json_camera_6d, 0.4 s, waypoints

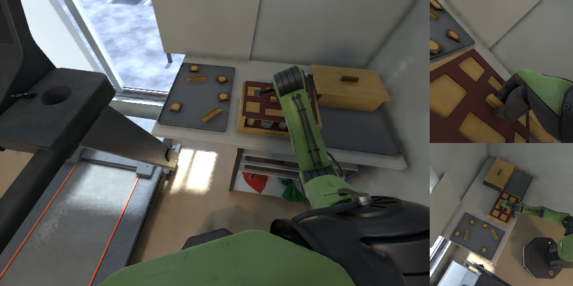R 250 -173 686, 28 43 86, 15 -90 40, 9, tips 14 35 124, 24 59 125, 6 59 125, -10 43 56. Base. Camera 601, 0 -54 -84
{"arm": {"position": [0.250, -0.173, 0.686], "rotation": [-0.949, -0.018, 0.316, 0.152, -0.902, 0.404], "gripper": 0.009, "thumb": [0.014, 0.035, 0.124], "index": [0.024, 0.059, 0.125], "middle": [0.006, 0.059, 0.125], "ring": [-0.010, 0.043, 0.056]}, "base": [0.000, 0.000, 0.000]}

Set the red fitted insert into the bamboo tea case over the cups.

{"arm": {"position": [0.251, -0.165, 0.701], "rotation": [-0.947, 0.000, 0.322, 0.162, -0.864, 0.476], "gripper": 0.000, "thumb": [0.018, 0.051, 0.118], "index": [0.022, 0.050, 0.122], "middle": [0.005, 0.051, 0.122], "ring": [-0.010, 0.043, 0.056]}, "base": [0.000, 0.000, 0.000]}
